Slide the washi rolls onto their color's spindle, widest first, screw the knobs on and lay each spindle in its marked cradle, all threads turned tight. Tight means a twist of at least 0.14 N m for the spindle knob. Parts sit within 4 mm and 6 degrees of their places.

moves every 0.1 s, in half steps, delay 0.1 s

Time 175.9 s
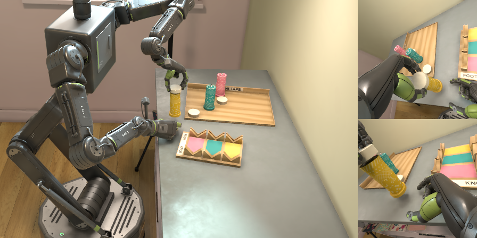C535 R504772624512555583599500485043t515507624i515586625m506544574r490540566l479539560e436731524 L508735640500600500412500453043t516483624i524426625m505425626r490458556l478458551e511659694

hold
R499498502 L499498502
hold
hold
Lt500469492m501516495
hold
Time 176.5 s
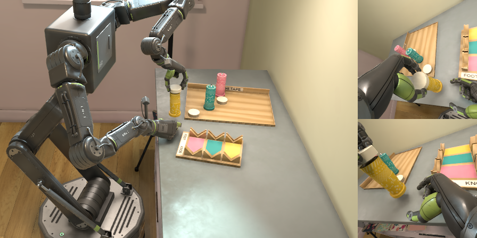C535 R504771624512555583599500485043t515507624i515586625m506544574r490540566l479539560e436731524 L508735640500600500412500453043t516483624i524426625m505425626r490458556l478458551e511659694

L496510501
L494528501
L493538504
L493540504
L494532501t503469492
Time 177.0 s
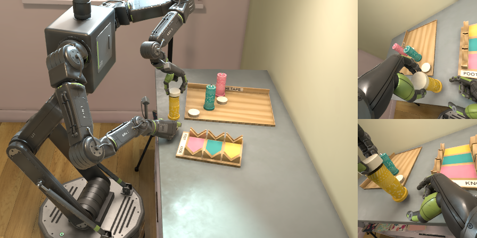C535 R504771624512555583599500485043t515507624i515586625m506544574r490540566l479539560e436731524 L507740640500600500412500453043t514483624i524426625m507424626r490458556l478458551e512663692

L496522501t503472493i498513497m499515495
R500498508496500501500 L499510502t501487498i499506499m500507498
R503500520488500501500 L499504502t500501500i500499500m500499500
R505502530480500503500 Lt500503500i500497500m500497500
R508504535476500504500 Lt500504500i500496500m500496500
